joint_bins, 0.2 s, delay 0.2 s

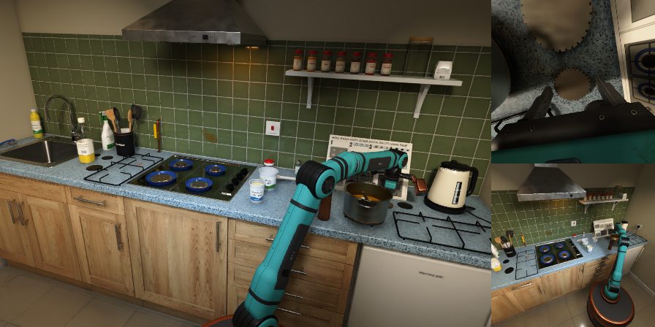R joints 18 20 77 0 83 62, 824 -249 22, 0 0 -100, 99 17 0, 81. Base. Camera -705 -473 720, 76 54 -36, 59 -81 3

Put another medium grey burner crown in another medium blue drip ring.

128 128 128 128 128 128 190 128 128 128
